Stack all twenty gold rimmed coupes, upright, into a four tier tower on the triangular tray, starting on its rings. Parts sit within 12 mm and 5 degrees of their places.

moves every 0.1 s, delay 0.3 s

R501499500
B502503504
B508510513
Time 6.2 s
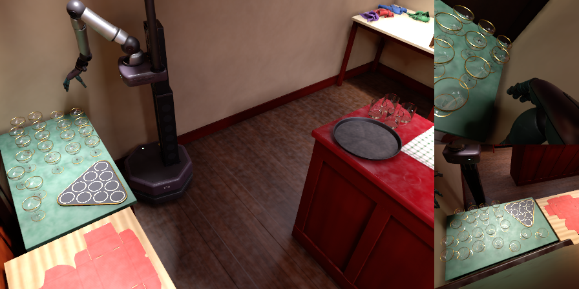C542 R265819749500600500407500463096t515488623i521606624m504606625r487607622l472604602e303684739

B517521525
B525532537
B531541548
B535548555
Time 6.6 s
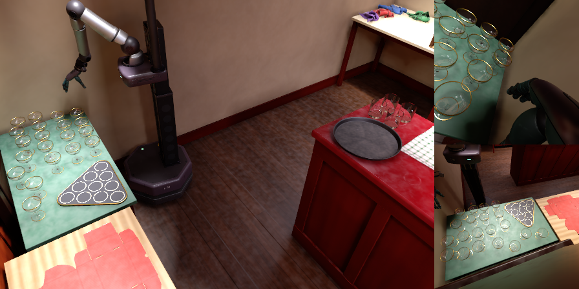C542 R263819741500600500408500460096t515488623i521606624m504606625r487607622l472604602e303684731

R501500500 B537551560
B538552561
B536550560
B534547555
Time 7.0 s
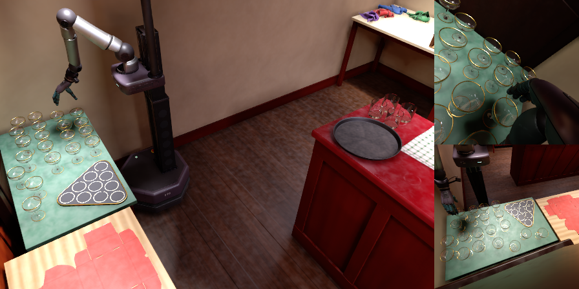C542 R261819698500600500416500446096t515488623i521606624m504606625r487607622l472604602e301684696

B530541548
B524532538
B516522527
B508511514
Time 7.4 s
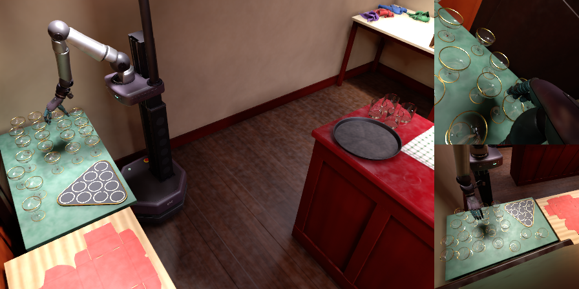C542 R266819655500600501425500433096t515488623i521606624m504606625r487607622l472604602e306684659

hold
hold
hold
hold
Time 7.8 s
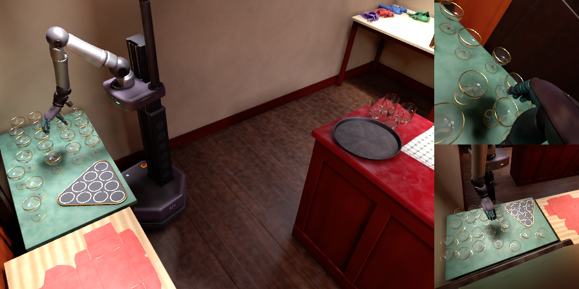C542 R269819642500600501429500430096t515488623i521606624m504606625r487607622l472604602e308684648

hold
hold
hold
hold
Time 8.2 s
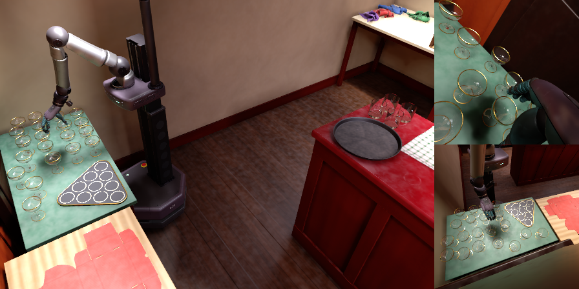C542 R269819642500600500429500430096t515488623i521606624m504606625r487607622l472604602e308684648

hold
Ri501500500r500489501l500498501
Ri502500500m501500500r500458494l502476507
Ri502500500m502500500r502437467l506446496
Rm502500500r503451448l507440468
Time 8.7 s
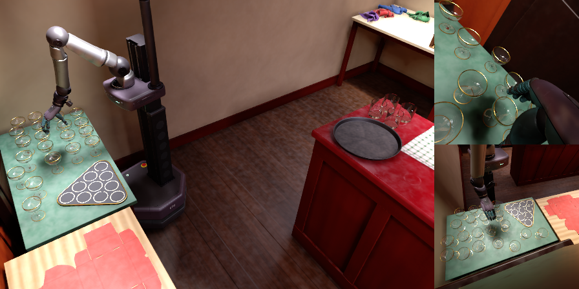C542 R269819642500600500429500430096t515488623i521606624m504606625r488604622l472604603e308684648

Rl504464455
Rl501490466
Rl500501487
Rr500501495l501500495
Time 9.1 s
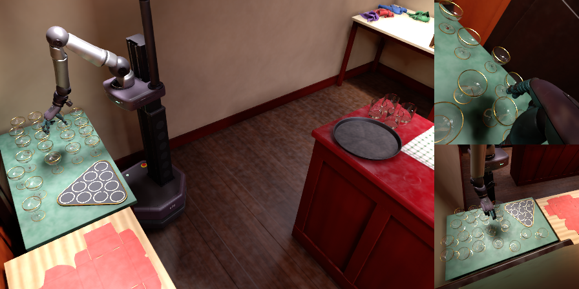C542 R269819642500600500429500430096t515488623i523606624m506606625r490539574l479538576e308684648

R500503495l501501497
R499509486500499500500
R497517474500497500500
R496524463500495500500
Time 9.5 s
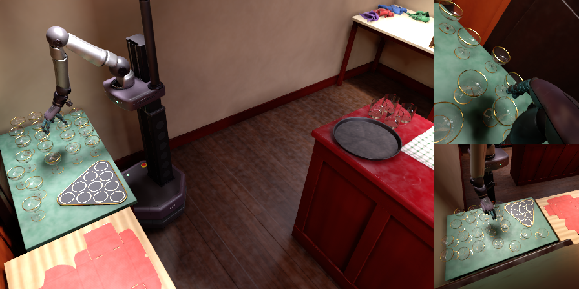C542 R269819642500600500429500430096t515488623i523606624m506606625r490540567l479538561e308684648

R495530455500493500500
R495535450500492500500
R495537450500491500500
R495538453499491500500
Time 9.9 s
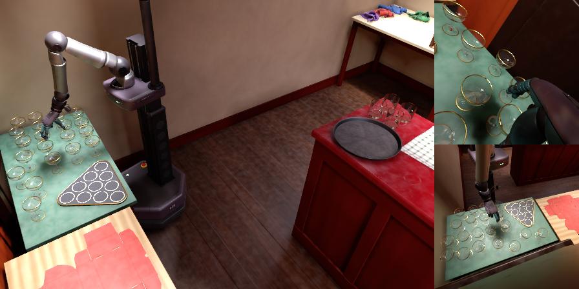C542 R267826631500600501432501427096t515488623i523606624m506606625r490540566l479539560e306690642

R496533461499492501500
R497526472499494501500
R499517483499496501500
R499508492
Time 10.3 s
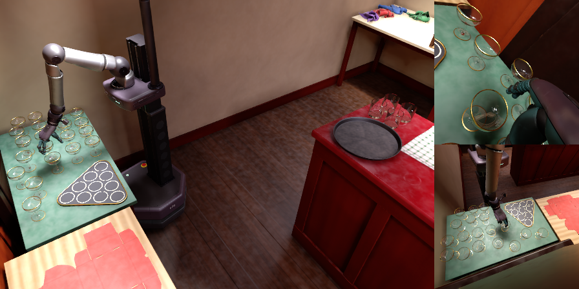C542 R265838616501600500440501420096t515488623i523606624m506606625r490540566l479539560e303702634

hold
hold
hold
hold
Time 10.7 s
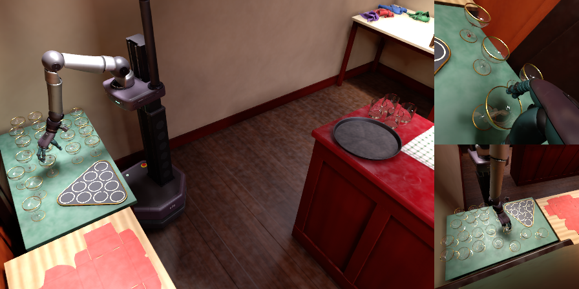C542 R265843611500600500443500418096t515488623i523606624m506606625r490540566l479539560e302707631

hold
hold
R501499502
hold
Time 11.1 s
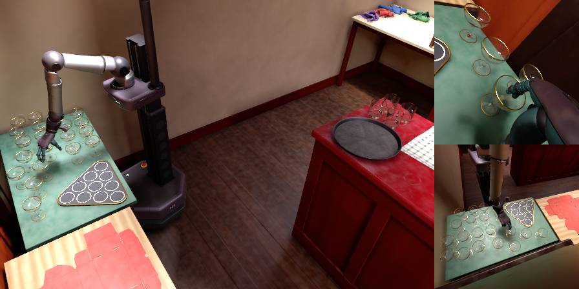C542 R265843611500600500443500418096t515488623i523606624m506606625r490540566l479539560e302707631

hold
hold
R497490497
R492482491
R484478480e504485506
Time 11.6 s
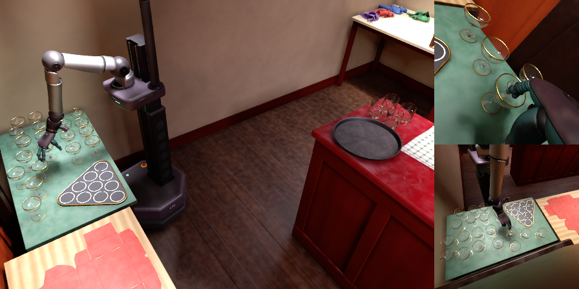C542 R265843611500600500443500418096t515488623i523606624m506606625r490540566l479539560e302707631

R478482471e501491506
R473495465e495505502
R473508465e490518500
R479517473500499500500e489524497
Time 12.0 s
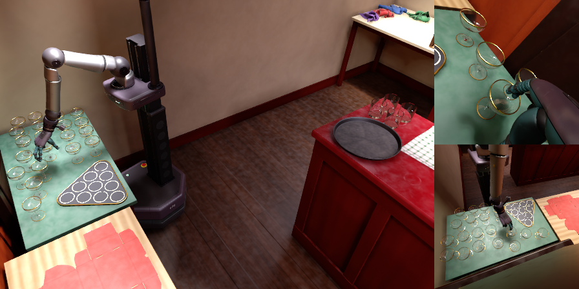C542 R262838607500600500443500418096t515488623i523606624m506606625r490540566l479539560e303703633

R486518482e491523496
R493513491500500500500
hold
hold
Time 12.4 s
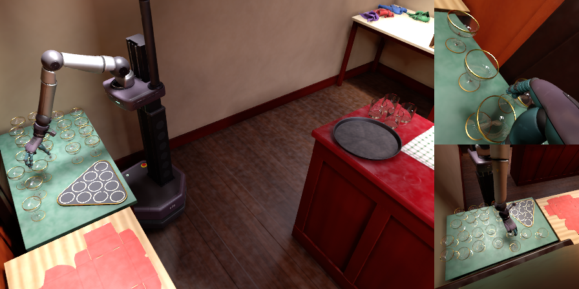C542 R253841596500600500443500418096t515488623i523606624m506606625r490540566l479539560e300709633

R501500501
hold
hold
R501512501t500511501i500486501m500488500
R500522501
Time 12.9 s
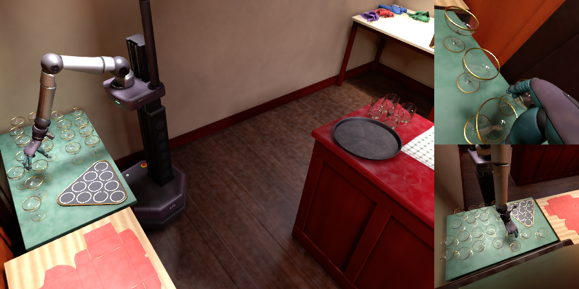C542 R253843595500600500443500418096t515488623i523606624m506606625r490540566l479539560e299711632

R500523501t500507501i500495500m500489500
R500515501t500505500i500502500
Ri500497501m500499500l500500499
R501502501t500509501i500494501m500497500r500500498l500500498
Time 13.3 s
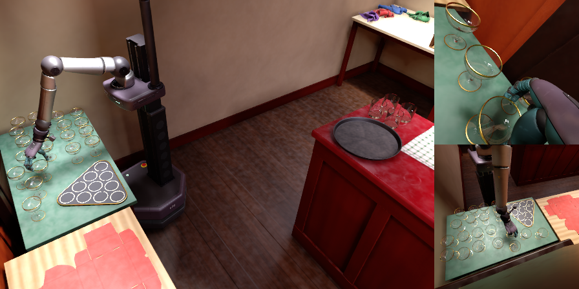C542 R253848595500600500443500418083t515497624i523595625m506595625r490540566l479539560e298715631

R501501501t500513501i500492500m500495500r500500497l500500497
Rm500494500r500500497
Rt500513501i500493500m500494500r500500497l501500497
Rr500500497
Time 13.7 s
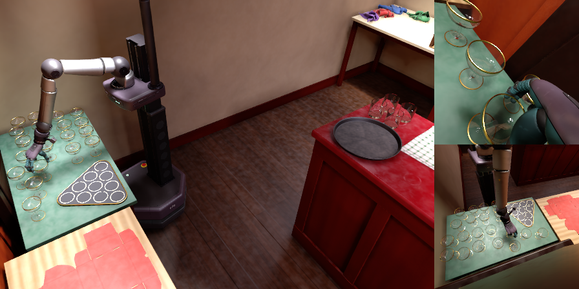C542 R252849595500600500443500418081t515499624i524595626m506595625r490540565l479539559e298717630

Ri499493501m500494500r500500497l501501498
Rr500500497l500500498
R502498501500499500500
R503492501r500501497l500500498
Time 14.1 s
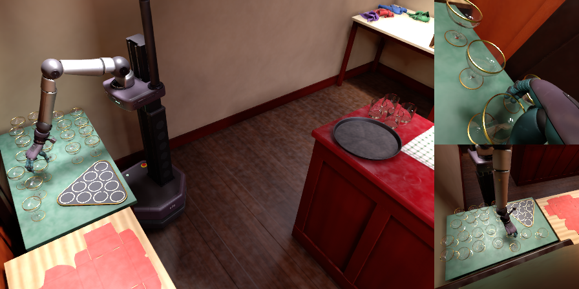C542 R253849595500600500443500418080t515499624i524594625m506594625r490540561l479540555e298717630

R509482500500498500500
R517469498500496500500
R530461496500494500500t501513501r499501499l500501499
R542459494500492500500
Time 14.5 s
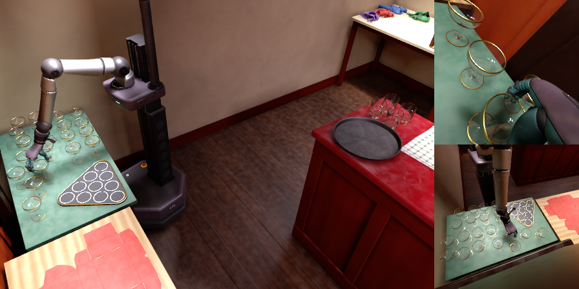C542 R253848595500600500444500417080t515499624i524594625m506594625r491541557l479540552e299715631

R552464492500491500500
R560470489500490500500r500502499l500501499
R565478487500490500500e539474482
R567484484500490500500e541481478
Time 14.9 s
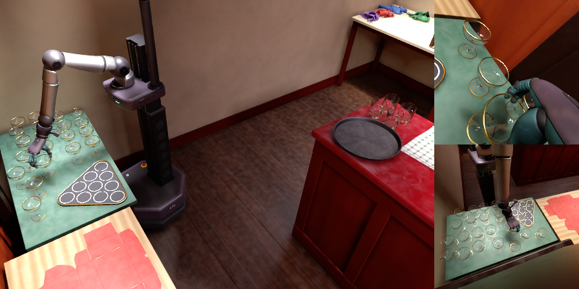C542 R265835593500600500450500413080t515499624i524594625m506594625r490541557l478541552e306702630

R568490482500490500500
R568493481500491500500
R568496480500491499500
R568498479500491499500
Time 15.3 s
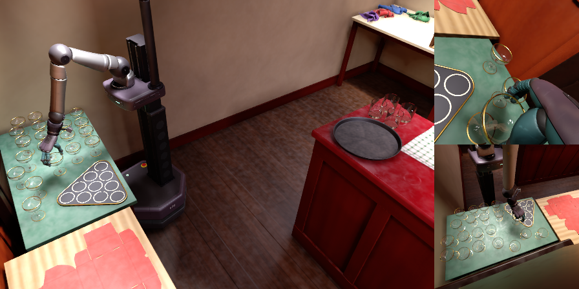C542 R286830588499600500461500408080t515499624i524594625m506594625r490543556l478542551e320694624

R567499478500490500500
R567501478500490500500
R567502478500490500500
R567503477500490499500
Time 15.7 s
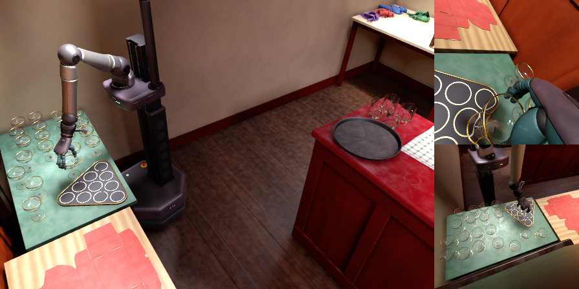C542 R309829581500600500470500405080t515499624i524594625m506594625r490543556l478542551e333692617

R566504477500490499500e547504484
R566506476499490500500e549507484
R565508476499491500500
R565511476499491500500
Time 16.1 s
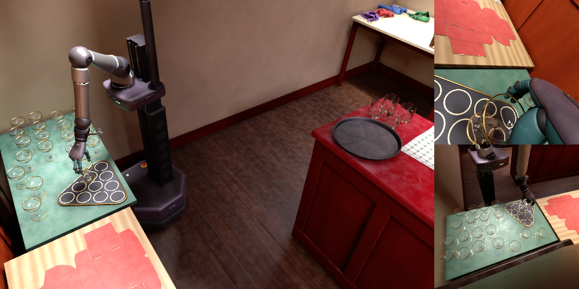C542 R331830573500600501481501402080t515499624i524594625m506594625r490543556l478542551e348692611

R561514477500491500500
R556518479500491500500
R546520483500492500500
R534521488500493500500
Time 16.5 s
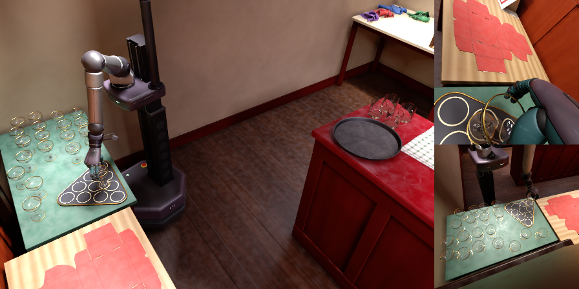C542 R352834565500600500492500400080t515499624i524594625m506594625r490543556l478542551e363696607

R521517493
R510510497
hold
hold
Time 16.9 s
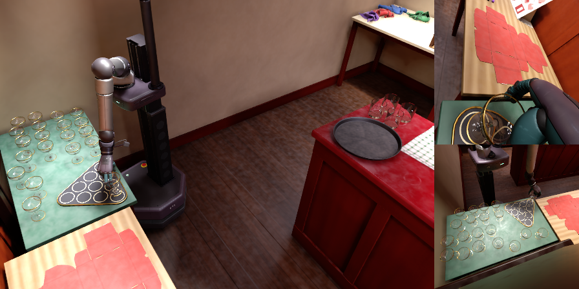C542 R365841560500600501500501400080t515499624i524594625m506594625r490543556l478542551e371703603

hold
R500504501
R500509501499500501500
R500513500
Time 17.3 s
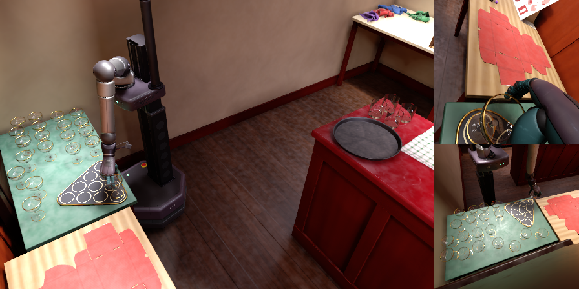C542 R366842559500600500501500400080t515499624i524594625m506594625r490543556l478542551e372704602

R500512500500500502500
R500511501
R500508501
hold
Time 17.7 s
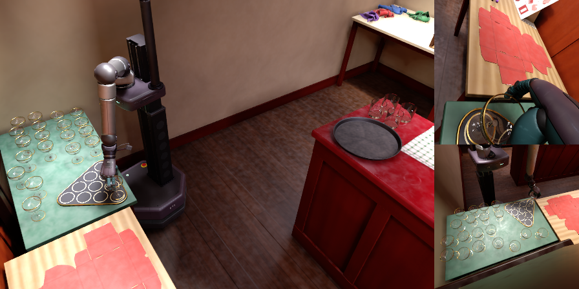C542 R366846559499600500501500400080t515499624i524594625m506594625r490543556l478542551e373708601

hold
hold
Rt500509501i499494501m501495500
Rt500503500i500498500m500498500
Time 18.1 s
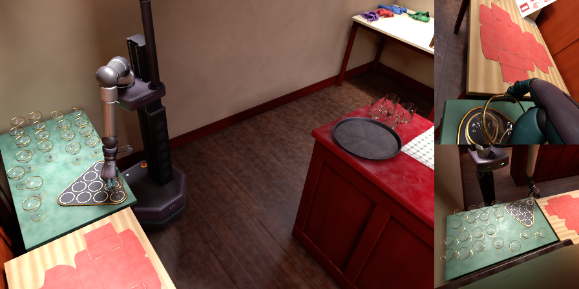C542 R366847559498600500501500400081t515498624i524595625m506594625r490543556l478542551e374709600

Rt500499500i500501500m500501500
Rt500497500i500503500m500503500
Rt500495500i500505500m500505500
Rt500490499i500508500m500511500r500498504l500499504
Rr500499504l500499503
Rt500496499i500505499m500505500r500498507l501498506
Rl500499503
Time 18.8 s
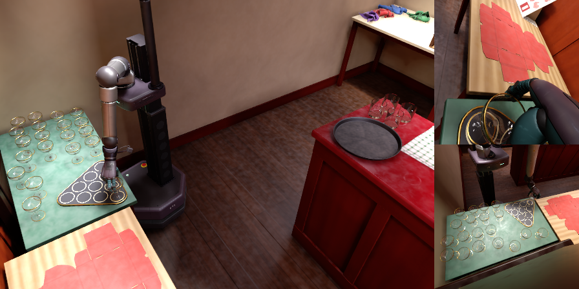C542 R366848559498600500501500400095t515491624i524601625m506601625r490542557l478541552e374710600

Rr500501503l500500503
Rr500500502l500500502
R499495501500501500500r500500502l501499502
R497489500500502500500l501500501
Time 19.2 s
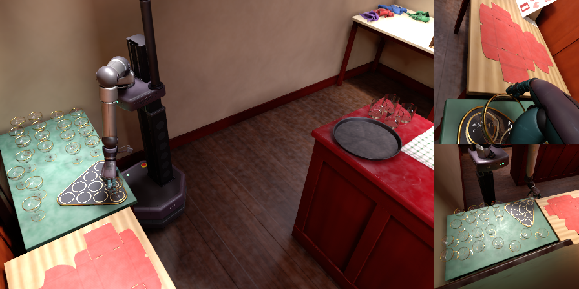C542 R366848559498600500501500400096t515488623i524606624m506606625r490541564l478540557e374710600

R494480502499507500500l501500501
R490473505499512500500l500500501
R487471512499517500500r500499501
R483472519500521500500e523477516
R481478528500523500500
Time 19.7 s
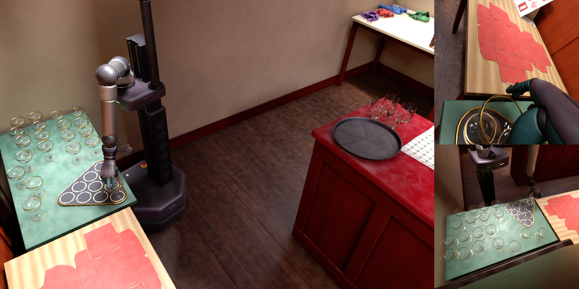C542 R364844559498600500496500400096t515488623i524606624m506606625r490541565l479539559e375705602

R478484535500524500500
R477490542499524500500
R475495546499525500500
R474497549499524500500
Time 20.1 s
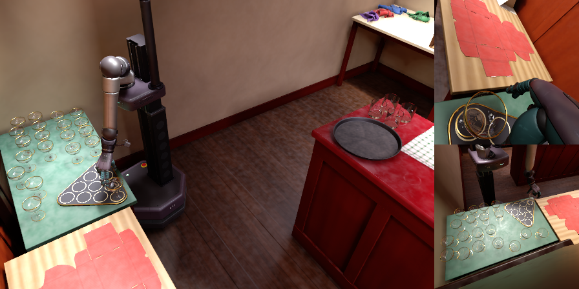C542 R359836565498600500474500404096t515488623i524606624m506606625r490540566l478539560e382698607

R473499551500524500500
R472500552500524500500
R472500552500525500500
R472500552500525500500
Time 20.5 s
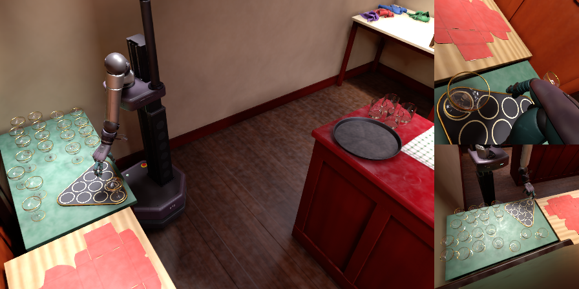C542 R351834580499600500448499415096t515488623i524606624m506606625r490540566l478539560e384697608

R471500552500524500500e493507494
R470500552500524500500
R470499552500524500500
R470499551500524500500
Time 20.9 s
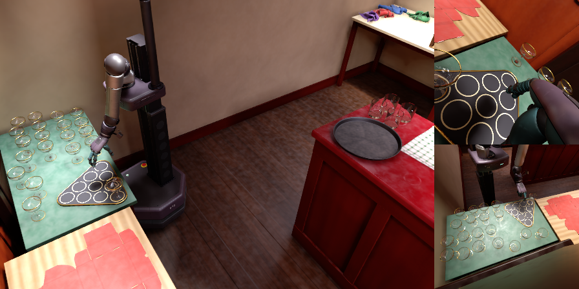C542 R342834596499600500426499432096t515488623i524606624m506606625r490540566l478539560e382699607

R470498550500524500500
R470499549500524500500
R471499549500524500500
R472500548500524500500
